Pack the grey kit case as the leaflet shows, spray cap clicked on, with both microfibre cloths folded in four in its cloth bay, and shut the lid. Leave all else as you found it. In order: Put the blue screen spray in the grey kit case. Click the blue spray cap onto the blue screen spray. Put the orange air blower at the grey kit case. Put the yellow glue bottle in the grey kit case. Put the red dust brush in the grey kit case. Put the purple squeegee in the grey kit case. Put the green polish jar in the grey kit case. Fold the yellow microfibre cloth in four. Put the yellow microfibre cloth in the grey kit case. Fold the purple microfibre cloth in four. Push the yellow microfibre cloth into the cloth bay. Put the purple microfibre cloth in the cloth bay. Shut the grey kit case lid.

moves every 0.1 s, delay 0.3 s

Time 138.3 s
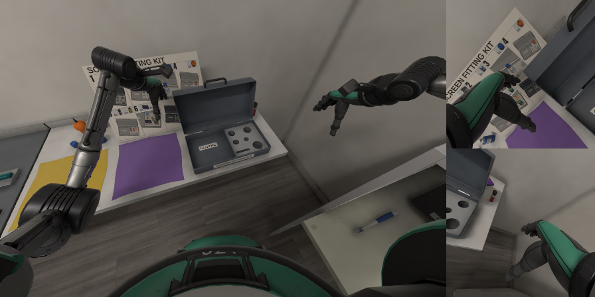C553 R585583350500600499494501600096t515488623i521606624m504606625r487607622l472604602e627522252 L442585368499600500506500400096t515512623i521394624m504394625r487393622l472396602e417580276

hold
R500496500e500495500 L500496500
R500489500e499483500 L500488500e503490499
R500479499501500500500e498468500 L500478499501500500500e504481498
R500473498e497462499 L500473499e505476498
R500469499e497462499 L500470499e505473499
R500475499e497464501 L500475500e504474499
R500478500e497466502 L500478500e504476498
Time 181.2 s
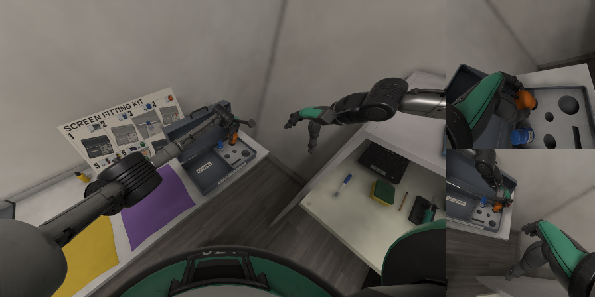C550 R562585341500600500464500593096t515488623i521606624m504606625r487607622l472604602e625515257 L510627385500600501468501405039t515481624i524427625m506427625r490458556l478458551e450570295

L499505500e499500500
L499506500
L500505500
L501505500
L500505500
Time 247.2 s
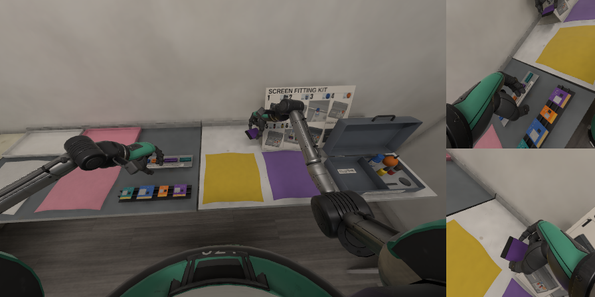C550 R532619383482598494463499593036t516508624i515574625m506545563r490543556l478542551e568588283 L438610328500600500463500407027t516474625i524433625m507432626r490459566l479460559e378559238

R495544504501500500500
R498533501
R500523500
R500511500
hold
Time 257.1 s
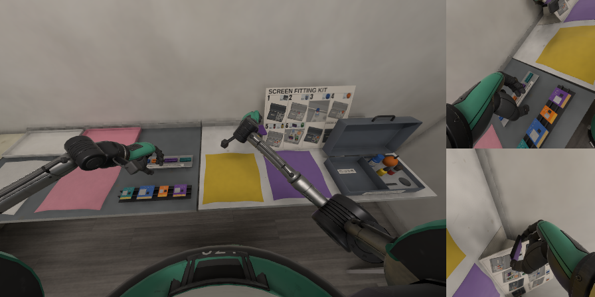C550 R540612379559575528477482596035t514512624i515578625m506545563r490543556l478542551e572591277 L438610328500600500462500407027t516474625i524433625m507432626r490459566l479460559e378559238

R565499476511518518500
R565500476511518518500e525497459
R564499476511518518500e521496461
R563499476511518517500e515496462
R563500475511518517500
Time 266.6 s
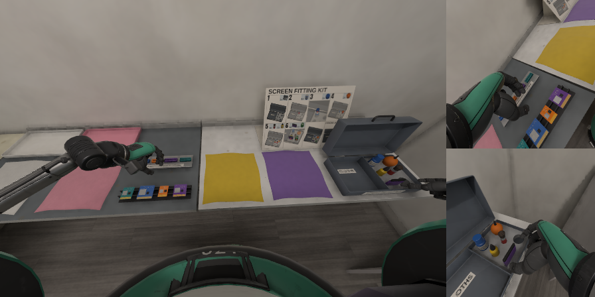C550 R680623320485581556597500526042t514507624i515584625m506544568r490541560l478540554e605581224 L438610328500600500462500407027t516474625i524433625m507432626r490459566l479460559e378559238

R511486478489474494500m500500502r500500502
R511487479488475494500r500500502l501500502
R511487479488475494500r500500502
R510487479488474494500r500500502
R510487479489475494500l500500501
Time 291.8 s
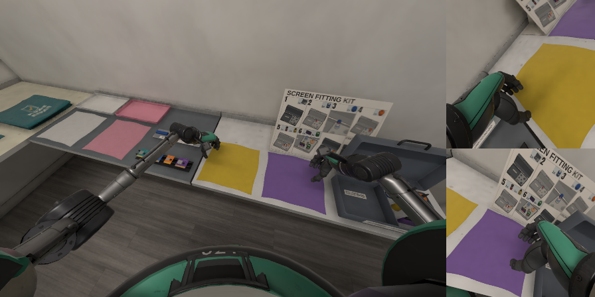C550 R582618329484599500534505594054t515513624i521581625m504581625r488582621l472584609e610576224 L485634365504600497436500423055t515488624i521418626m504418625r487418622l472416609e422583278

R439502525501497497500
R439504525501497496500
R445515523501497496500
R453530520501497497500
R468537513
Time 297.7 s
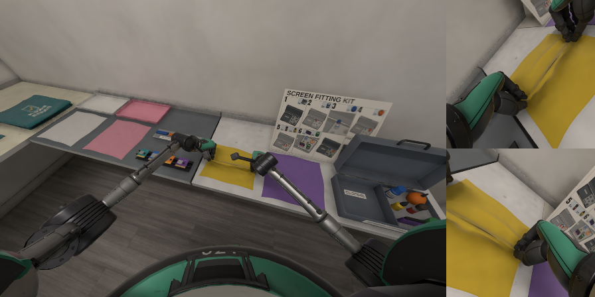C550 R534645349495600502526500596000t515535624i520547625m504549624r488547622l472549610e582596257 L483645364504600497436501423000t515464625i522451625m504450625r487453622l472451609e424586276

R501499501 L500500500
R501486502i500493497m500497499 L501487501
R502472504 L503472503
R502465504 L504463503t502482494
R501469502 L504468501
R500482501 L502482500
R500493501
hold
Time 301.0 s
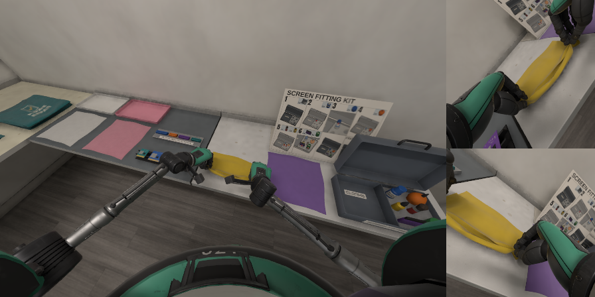C550 R531641334500598521526480594000t515538624i522548625m504548624r488547622l472549610e587596242 L482641348511598517437520425000t514463625i522451625m504451625r487453622l472451609e411590257

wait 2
L500500500
hold
Rm500498499 Lt502483494i498509496m500502499
Rt501506498i499499500m500503500r499506500l499505500 Lt501490497i498502499m500497500r500495500l499495500
Rt501497500i500510501m500512501r500510500l498515501 Lt501501499i499490502m500489501r500490500l499488500
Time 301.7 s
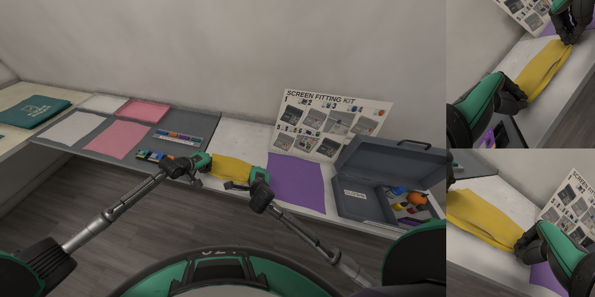C550 R531644332500598521526479594000t515538624i522548625m504548625r488547622l472549610e587596240 L481643346511598517437520425000t514463625i522451625m504451625r487453622l472451609e410590254

Rt500492501i500515501m500512500r500513500l500515500 Lt501507499i500486501m500487500r500487500l500486500
Rt500490501i500517501m500512500r501508499 Lt501508500i500484500m500489501r500492499
Ri500508499r500508500l501505499 Li500490498r500492500l500493500
Ri500502499 Lt500502500i500496499l501496500
hold
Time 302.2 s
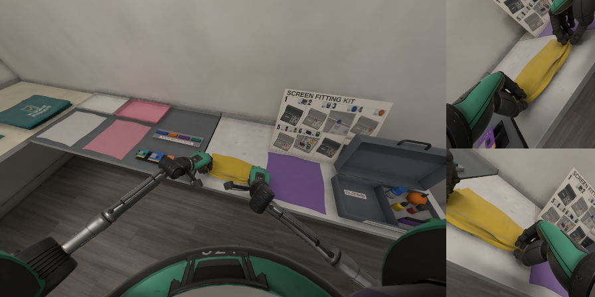C550 R531644332501598521526479594011t515533624i521560626m504559625r487559622l471563610e587596240 L481643346511598517437520425011t515467624i521442627m504439625r487441622l472438609e410590254

R499496499t500497500i500503500m500503500r500504500l501504500 L500495499t500502500i500498500m500497500r500496500l501497500
R499484497t500495500i500505500m500505500r500505500l501505500 L499482497t500505500i500495500m500495500r500495500l500495500
R497474496500496499500t500497500i500503500m500504500 L496466495
R493474500499487498500t500493500i500507500m500507500r500507500l500507500 L492450493
R488482505497478497500t500489500i500511500m500511500r500512500l500512500 L485442492500499501500r500499500l500499500
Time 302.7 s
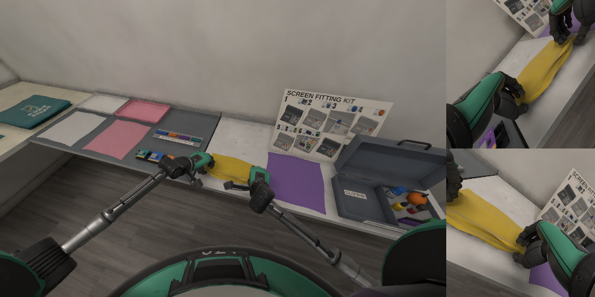C550 R531643331500598521526479594024t515527624i521566625m504566625r487566622l472568609e587596240 L481642346511598517437520425023t515472624i521434625m504434626r487434622l473432609e410590254

R486491509496472497500t500488500i500511500m500511500r500511500l500511500 L474443490498497501500
R485497511496471497500r500507500 L462452488495493502500
R485501512497470497500 L449468484493489503500
R485501512497470497500 L440482481491487504500
R486501511496470497500 L437489480490486504500
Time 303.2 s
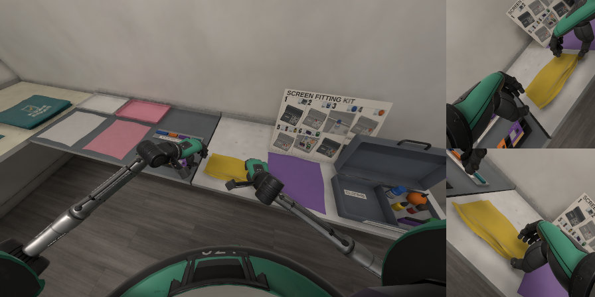C550 R526634333498598517494482598050t515514624i521579625m504580625r487580622l473583609e593592245 L473617342510598516439519423030t515475624i521430625m504431626r487430622l472429609e400584253

R486500511496471498500 L441491482490486504500
R486501512496471498500 L452493486492488504500
R487501512497471497500 L466495490494492503500
R486501512497471497500 L482497495
R486501512496471497500
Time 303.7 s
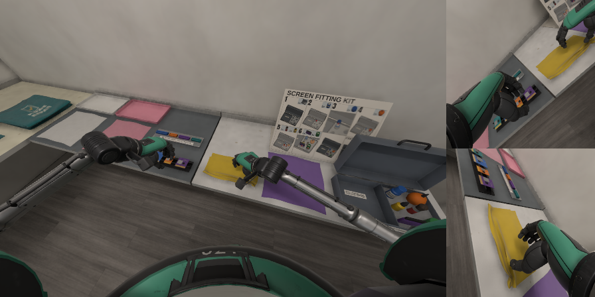C550 R518634338496599510446490583054t515512624i521581625m504581625r487582622l473583609e600584260 L445608332502600504458504409030t515475624i521430625m504431626r487430622l472428609e384569242

R486501512496471498500
R487500511496473498500
R489500509497478498500
R492499506498485499500 L500500500500499500500
R496499502499493500500
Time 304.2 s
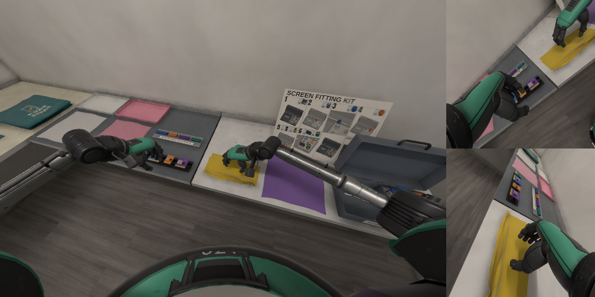C550 R511635344498600503412497547054t515512624i521581625m504581625r487582622l473583609e597577277 L438607330500600500462500407030t515475624i521430625m504431626r487430622l472428609e379562239

R499500500500498500500
R500500500
hold
R500500500
R501507503
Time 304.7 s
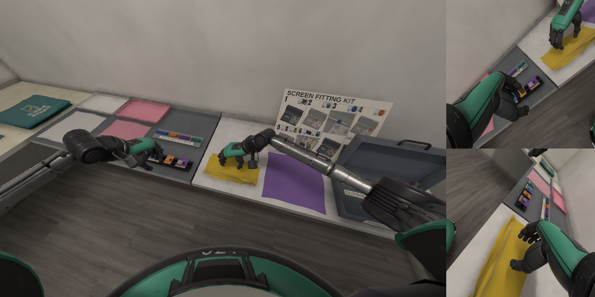C550 R508635346500600500405499530054t515512624i521581625m504581625r487582622l473583609e592576284 L438607330500600500463500407030t515475624i521430625m504431626r487430622l472428609e380562239

R503516506500501500500
R505522508
R505522508500501500500
R503516506500501500500
R502509502
R500505500
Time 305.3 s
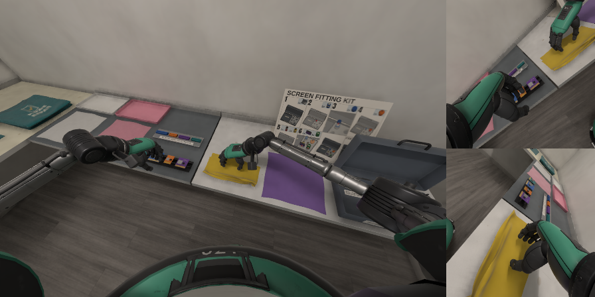C550 R509640348500600500405500531054t515512624i521581625m504581625r487582622l473583609e590577284 L438607330500600500463500407030t515475624i521430625m504431626r487430622l472428609e380562239

R500504500
R500504500
hold
hold
Rt501501500i499501500m500501501
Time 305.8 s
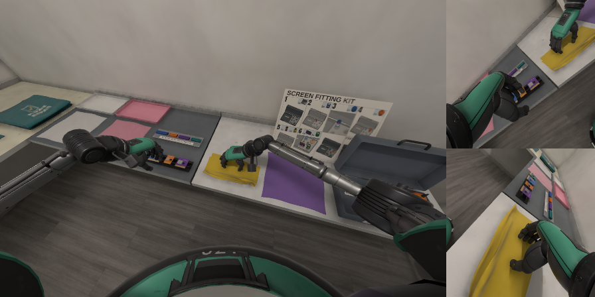C550 R510645350500600500405499532054t515512624i521581625m504581625r487582622l473583609e589578284 L438607330500600500463500407030t515475624i521430625m504431626r487430622l472428609e380562239

hold
R501504500499500499500t500505500i500496500m500497500r500496500l500497500
Rt500506500i500495500m500495500r500495500l500495500
Rr500495500
Rt500505500i500495500m500496500r500495500l500496500
Rm500496500r500495500l500496500
Rt500505500i500496500m500496500r500495500l500495500
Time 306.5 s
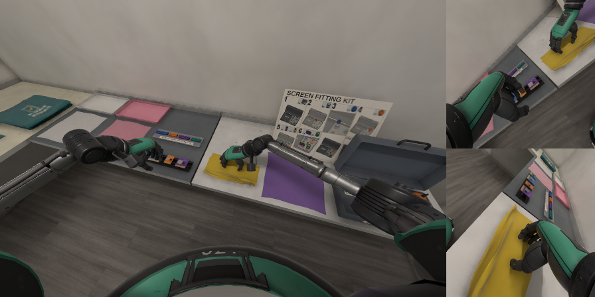C550 R510645350500600500405500532050t515514624i521578625m504578625r487578622l473580609e588578285 L438607330500600500463500407030t515475624i521430625m504431626r487430622l472428609e380562239

Rt500505500i500496500m500496500r500495500l500496500
Rt500505500i500496500m500496500r500495500l500495500
R501504499500500500500t500505500i500496500m500496500r500495500l500495500
Rt500506500i500496500m500496501r500495500l500495500
Rt500506500i500496501m500496501r500495500l500495500
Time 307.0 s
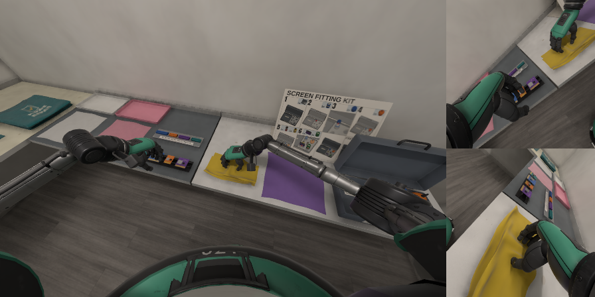C550 R510645350500600500405500532041t515517624i521574625m504572625r487571622l473573609e588578285 L438607330500600500463500407030t515475624i521430625m504431626r487430622l472428609e380562239

Rt501506500i500496500m500495500r500495500l500495500
Rt501507500i500494500m500495500r500495500l500495500
Rt500507500i500493500m500495500r500495500l500495500
Rt500507500m500495500r500494500l500495500
Rt500508500i500493500m500495500r500494500l500495500
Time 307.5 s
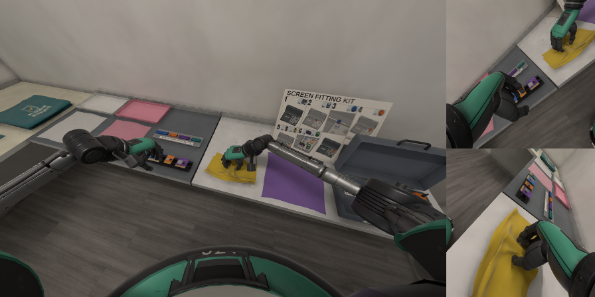C550 R510645350500600500405500532030t515522625i521568626m504566625r487563622l472565609e588578284 L438607330500600500463500407030t515475624i521430625m504431626r487430622l472428609e380562239

Rt500508500i500493500m500495500r500494500l500495500
R501504499t501508499i500493499m500495500r500494500l500494500
Rt501509499i500492499m500494500r500494500l500494500
Rt501508499i500493499m500494499r500495500l500494500
Rt500503499i500494499m500494499
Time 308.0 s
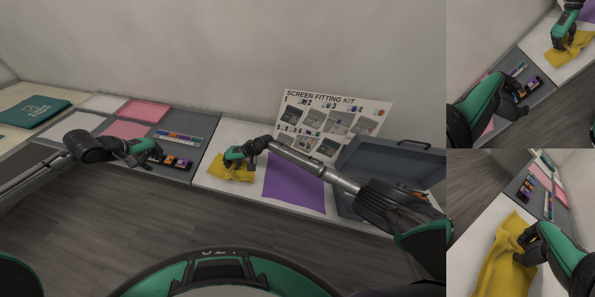C550 R510644350500600500405500532014t514530625i521559626m504558626r487554622l472557609e588578285 L438607330500600500463500407030t515475624i521430625m504431626r487430622l472428609e380562239

Ri500494499m500494500
hold
Rt501505499i500499499m500499499
Rt501512497i500496498m500498498
Rt502518495i499494497m501497498
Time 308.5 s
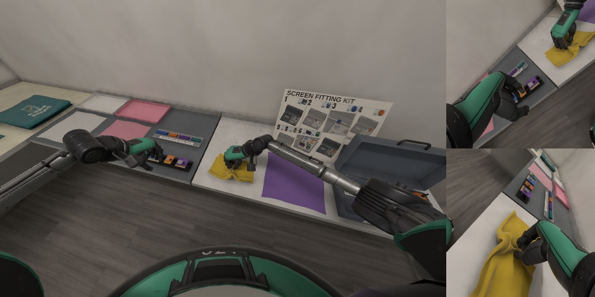C550 R510644350500600500405500532003t514533625i521551626m504551626r487547622l472550609e588578284 L438607330500600500463500407030t515475624i521430625m504431626r487430622l472428609e380562239

Rt502519494i499492497m501496498
hold
hold
R500491500
R501481499
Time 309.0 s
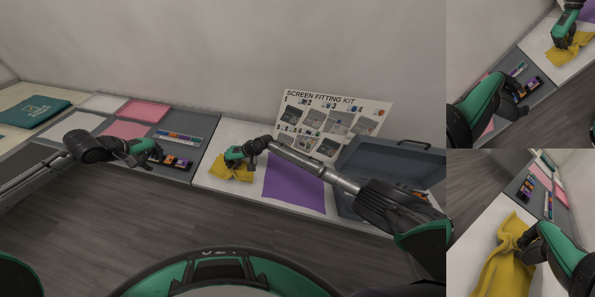C550 R510644350500600500405500532001t514535625i521551626m504551626r487547622l472549609e588578284 L438607330500600500463500407030t515475624i521430625m504431626r487430622l472428609e380562239

R501468500
R502461499
R504455499
R507454498
R511457496
R514459496
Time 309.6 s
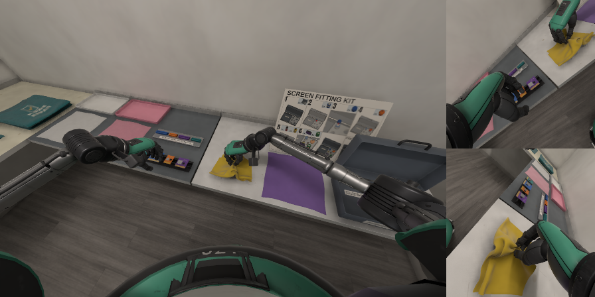C550 R510634349500600500405500532001t514535625i521551626m504551626r487547622l472549609e592575285 L438607330500600500463500407030t515475624i521430625m504431626r487430622l472428609e380562239

R514467495
R511475496
R506487498
hold
R500500500
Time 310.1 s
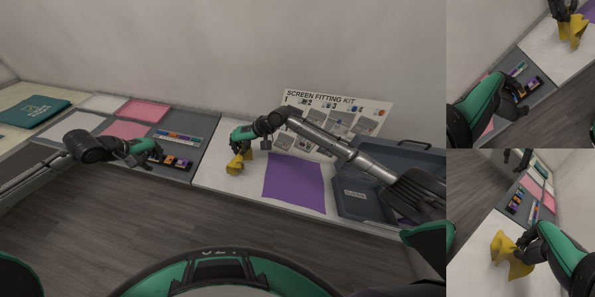C550 R516613348500600500405500532001t514535625i521551626m504551626r487547622l472549609e599568285 L438607330500600500463500407030t515475624i521430625m504431626r487430622l472428609e380562239

hold
hold
hold
hold
hold
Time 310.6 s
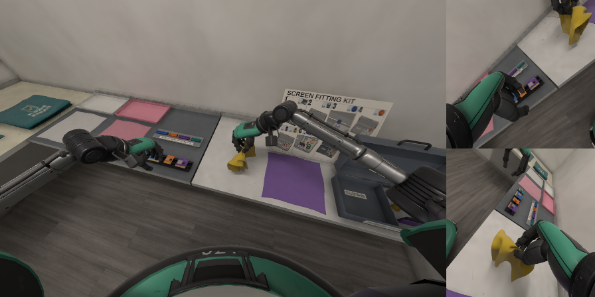C550 R517609347500600500405500531001t514535625i521551626m504551626r487547622l472549609e601567284 L438607330500600500463500407030t515475624i521430625m504431626r487430622l472428609e380562239

hold
hold
hold
hold
hold
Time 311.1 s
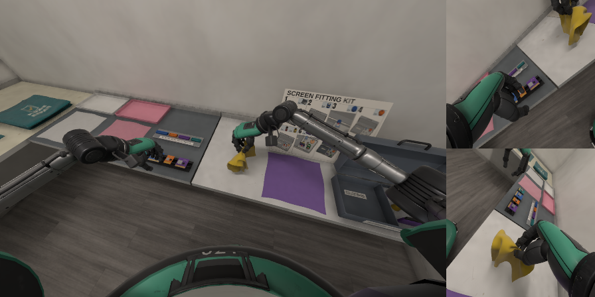C550 R517609347500600500405500531001t514535625i521551626m504551626r487547622l472549609e601567284 L438607330500600500463500407030t515475624i521430625m504431626r487430622l472428609e380562239

hold
hold
hold
hold
hold
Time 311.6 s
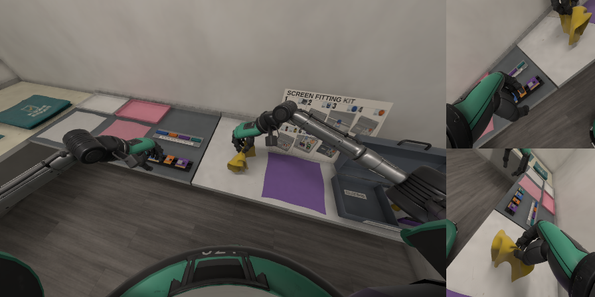C550 R517609347500600500405500531001t514535625i521551626m504551626r487547622l472549609e601567284 L438607330500600500463500407030t515475624i521430625m504431626r487430622l472428609e380562239

hold
R513500496
R528500491
R543499487500499500500
R551499484
R555499483
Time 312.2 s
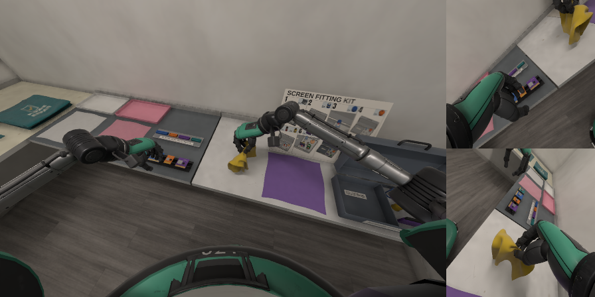C550 R521609346500600500405500531001t514535625i521551626m504551626r487547622l472549609e602566283 L438607330500600500463500407030t515475624i521430625m504431626r487430622l472428609e380562239

R555500482499499500500
R554500483e527467469
R554500483499498499500
R555500483
R555500482
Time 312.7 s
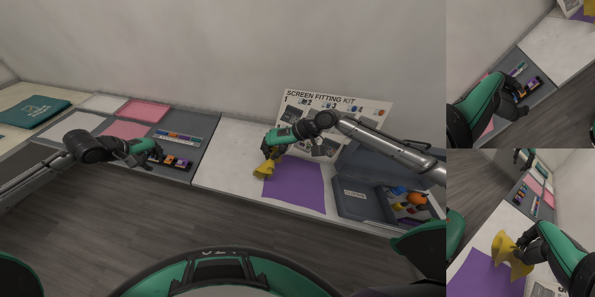C550 R546609338500600500405500530001t514535625i521551626m504551626r487547622l472549609e618557268 L438607330500600500463500407030t515475624i521430625m504431626r487430622l472428609e379562239

R555500483499499500500
R554500483499498500500
R554500483
R554500483
R554502483500499500500
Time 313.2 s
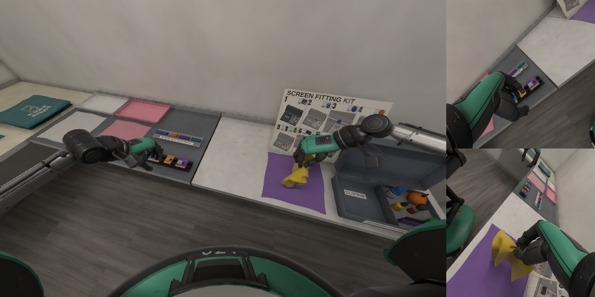C550 R574609330500600500404500528001t514535625i521551626m504551626r487547622l472549609e627537254 L438607330500600500463500407030t515475624i521430625m504431626r487430622l472428609e379562239

R552506484
R548512485499499500500
R544517487499499500500
R540520488
R538521489
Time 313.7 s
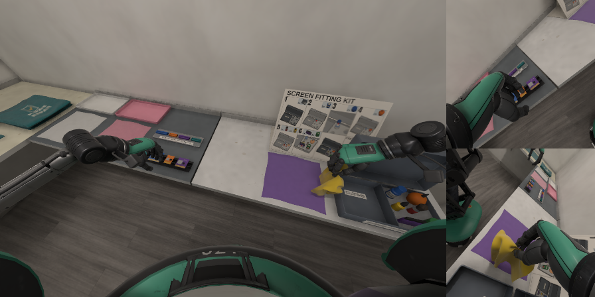C550 R601610322500600501404500527001t514535625i521551626m504551626r487547622l472549609e628521247 L438607330500600500463500407030t515475624i521430625m504431626r487430622l472428609e380562239

R535522490
R533522491
R532523491
R532523492
R529524492
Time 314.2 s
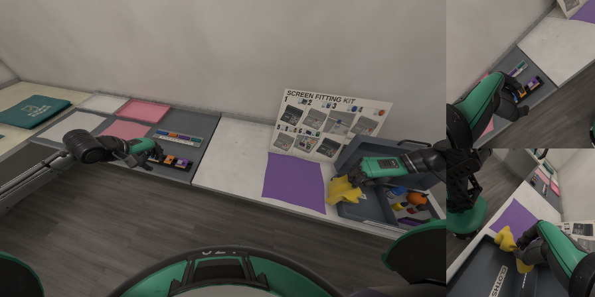C550 R621621316500600500403500526001t515535625i521551626m504551626r487547622l472549609e628525248 L438607330500600500463500407030t515475624i521430625m504431626r487430622l472428609e380562239

R527524492
R525524493
R525523494
R523521495
R519519495
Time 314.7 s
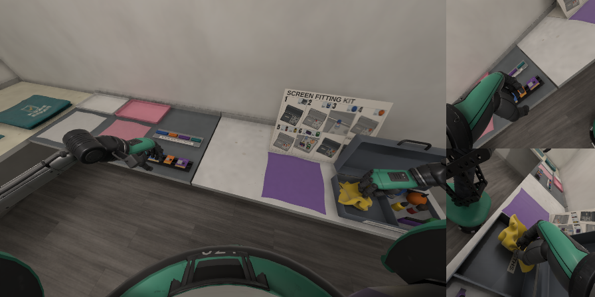C550 R636633312500600500403500526001t514535625i521551626m504551626r487547622l472549609e628536251 L438607330500600500463500407030t515475624i521430625m504431626r487430622l472428609e380562239

R511512497
hold
hold
hold
hold
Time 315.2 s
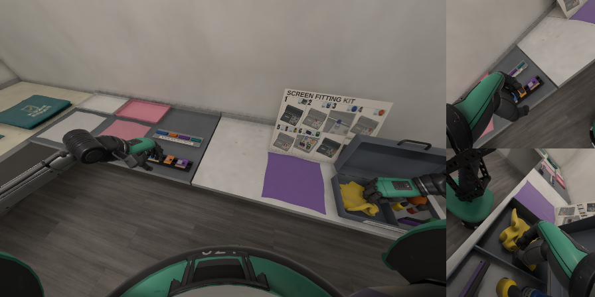C550 R645642310500600500403500526001t515535625i521551626m504551626r487547622l472549609e625548255 L438607330500600500463500407030t515475624i521430625m504431626r487430622l472428609e379562239

Rt502515495i500493497m500496498r500502500l500501500
Rt501508498i500500499m500502499r500507500l500505500
Rt501499500i500508500m500509500r500512500l500512500
Rt500496500i500511500m500510500r500513500l500512500
Rt500494500i500510500m500508500
Rt500496500i500505500r500505500l501505500
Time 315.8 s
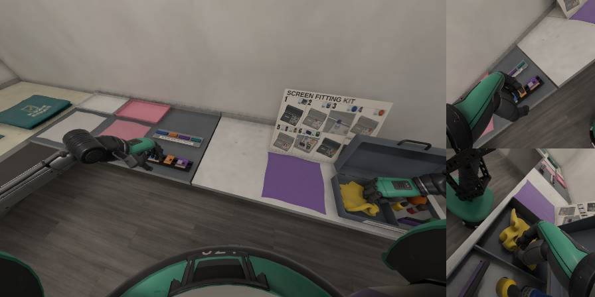C550 R645641310500600500403500526002t515536624i521553625m504554625r487551622l472553609e625548256 L438607330500600500463500407030t515475624i521430625m504431626r487430622l472428609e380562239

Rt500499500i500501500m500501500
Ri500499500
R500492499t500498500i500501500m500502500r500502500l500502500
R500480499
R500463500m500501500
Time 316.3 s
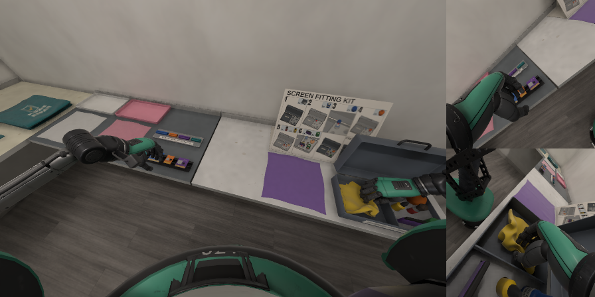C550 R645642310500600500403500526017t515531624i521563625m504563625r487563622l473565609e625548256 L438607330500600500463500407030t515475624i521430625m504431626r487430622l472428609e380562239

R498449500l500501500
R488446503500502500500
R471454508500504500500
R455469513500508501500
R445483516500513501500
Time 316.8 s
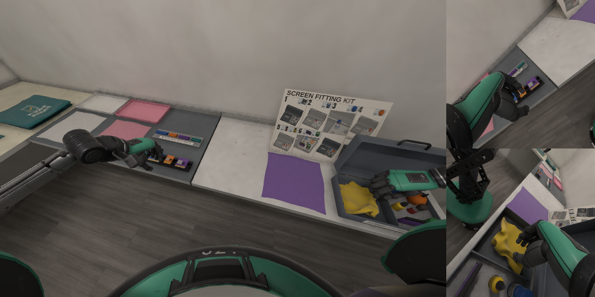C550 R644625310501600500403501526020t515529624i521564625m504564625r487565622l473567609e628537251 L438607330500600500463500407030t515475624i521430625m504431626r487430622l472428609e379562239

R441492517500516501500
R439495517500517501500
R439495518501517501500
R439494518501517501500
R440494518501517501500
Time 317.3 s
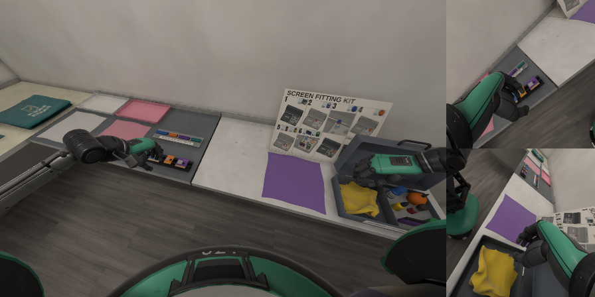C550 R620614317501600499410501544020t515529624i521564625m504564625r487565622l473567609e628517245 L438607330500600500463500407030t515475624i521430625m504431626r487430622l472428609e380562239

R441494518501516500500
R448495516501514500500
R459496513501511501500
R473497509501508501500
hold
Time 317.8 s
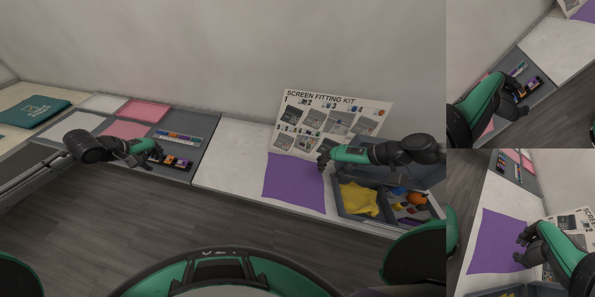C550 R590611326501600499426501568020t515529624i521564625m504564625r487565622l473567609e626511248 L438607330500600500463500407030t515475624i521430625m504431626r487430622l472428609e380562239

R497500501
hold
hold
hold
B501499495
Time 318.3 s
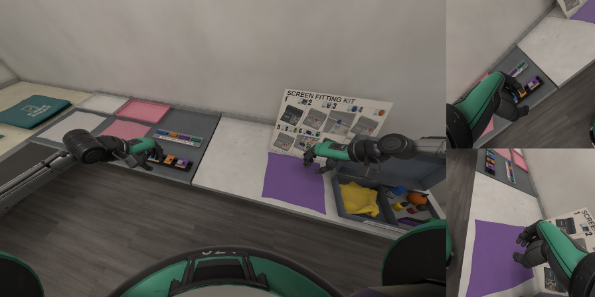C550 R581611328500600500433501574020t515529624i521564625m504564625r487565622l473567609e624506255 L438607330500600500463500407030t515475624i521430625m504431626r487430622l472428609e380562239

B502497486
B503495475
B504494465
B505492454
B507490445
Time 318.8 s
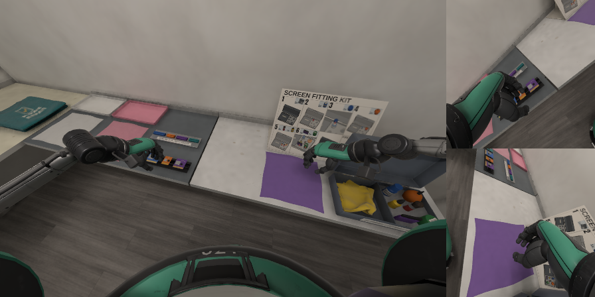C550 R581611328500600500433500574020t515529624i521564625m504564625r487565622l473567609e624507256 L438607330500600500463500407030t515475624i521430625m504431626r487430622l472428609e380562238

B508488437
B508487430
B508486424
B509485420
B510484416
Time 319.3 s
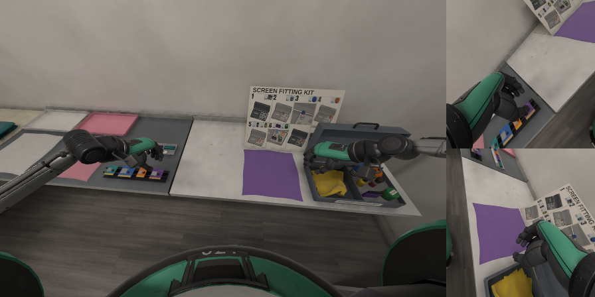C550 R581611328500600500433500574020t515529624i521564625m504564625r487565622l473567609e623507257 L438607330500600500463500407030t515475624i521430625m504431626r487430622l472428609e379562236

B510484414
B510484414
B510484415
B510484417
B509485421
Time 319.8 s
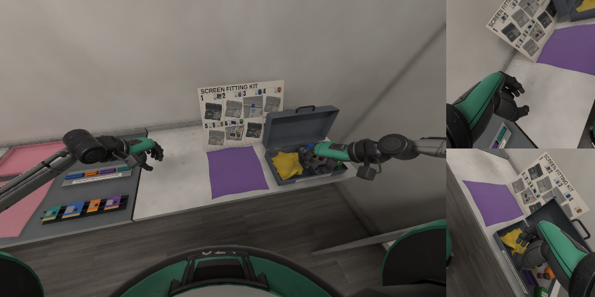C550 R581611328500600500433500574020t515529624i521564625m504564625r487565622l473567609e622507258 L438607330500600500463500407030t515475624i521430625m504431626r487430622l472428609e379562235

B508486426
B508487432
B507489440
B506491449
B505493458
